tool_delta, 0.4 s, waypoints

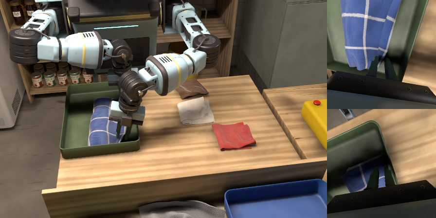R -156 796 1080, 2 100 1, 100 -2 1, 16. L -151 800 870, -24 97 -2, 97 24 1, 19. Base. Camera 832, -1 62 78, 100 1 0

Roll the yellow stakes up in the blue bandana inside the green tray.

R500498488500500500501 L500502485500500500503 B500500500
